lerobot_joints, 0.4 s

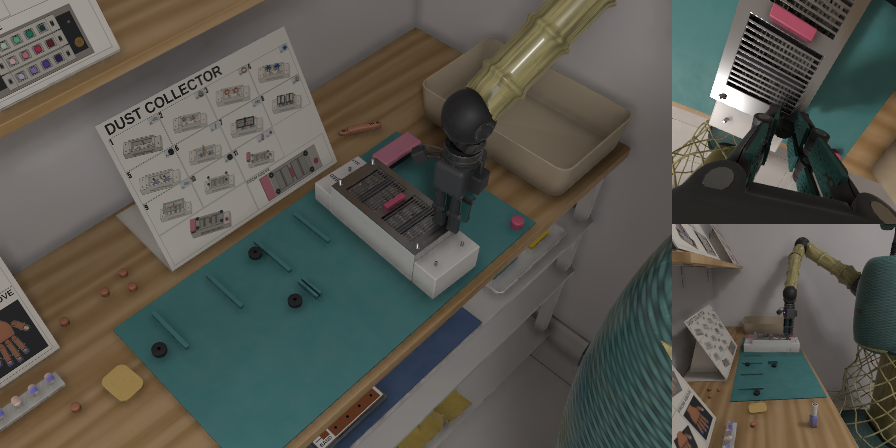R joints 131 39 33 131 -81 -50 -112, 550 -185 110, 0 0 -100, 8 -100 0, 21. Torso joints 643. Base. Camera 82 604 1124, 45 -47 -76, -73 -69 0
{"j1.pos": 131.3, "j2.pos": 38.6, "j3.pos": 33.5, "j4.pos": 130.9, "j5.pos": -80.6, "j6.pos": -50.1, "j7.pos": -111.9, "grip.pos": 19, "t1.pos": 642.6, "forward.pos": 0.0, "left.pos": 0.0, "turn_left.pos": 0.0}

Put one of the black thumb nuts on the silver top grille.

{"j1.pos": 133.1, "j2.pos": 35.9, "j3.pos": 30.4, "j4.pos": 130.9, "j5.pos": -79.4, "j6.pos": -46.6, "j7.pos": -68.2, "grip.pos": 14, "t1.pos": 642.5, "forward.pos": -0.1, "left.pos": 0.0, "turn_left.pos": 0.0}
